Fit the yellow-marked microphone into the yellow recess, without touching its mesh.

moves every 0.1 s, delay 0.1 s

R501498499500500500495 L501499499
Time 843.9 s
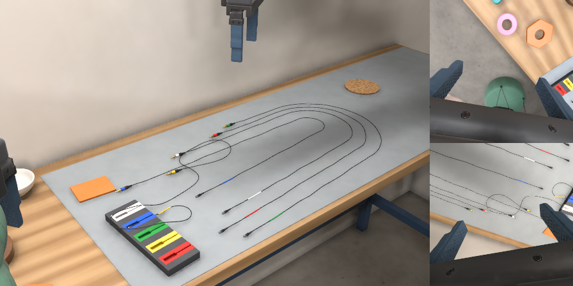C531 R512590497500600500472500404110e626556548 L431602362500600500528500596110e493564253

R499500496500503500500
R495504492500509500482
R488512485501518501500
R481520477501528501482e473488490
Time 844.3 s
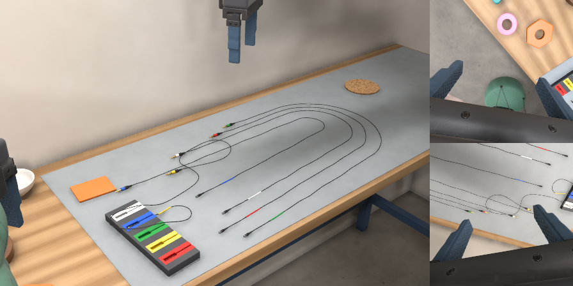C531 R510592495500600500463500407092e624555548 L431602362500600500528500596110e493564253

R475527469500538500500e465483485
R471532463500547500483e457482481
R468535460500550500500e452484479
R468535460500551501482e451484476
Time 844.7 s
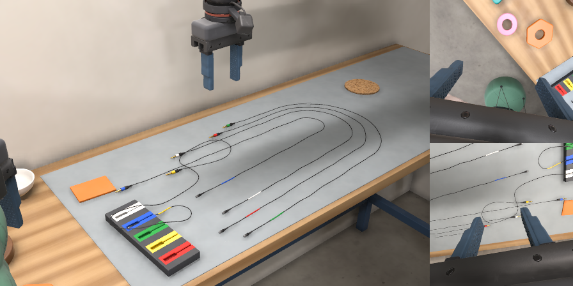C531 R499605482501600501418501443057e613549543 L431602362500600500528500596110e493565253

R467536460500552501500e448484472
R468535461500551501485e448486470
R468535461500550501500e446500475
R470535462500547501492e447509477
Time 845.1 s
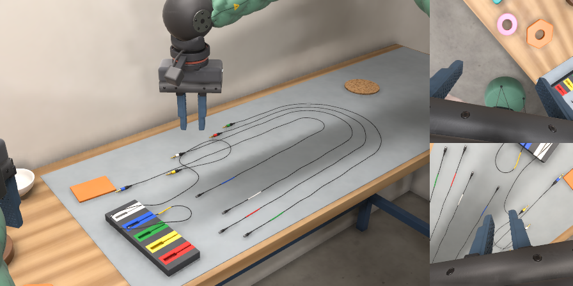C531 R485620466501600501401501514023e594541532 L431602362500600500528500596110e493564253

R473536467499541501500e452508476
R476534472499534502500e456508477
R482530478500525501500e463514484
R488526484500517501500
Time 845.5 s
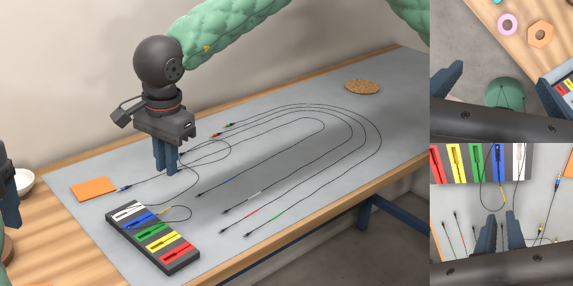C531 R474635452501600500423500564015e576543522 L431602362500600500528500596110e493564253

R492521489500511501500
R495513494500506501500
R498506497
hold
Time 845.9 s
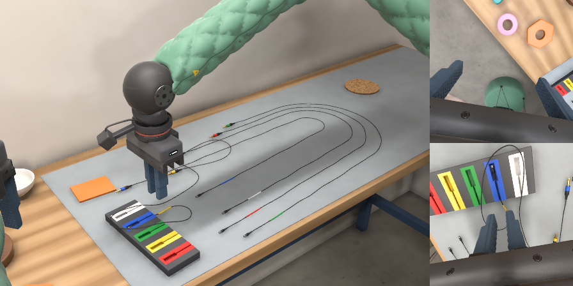C531 R470644448500600501433500575015e568546518 L431602362500600500528500596110e493564253

hold
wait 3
R502498501
R503497502
hold
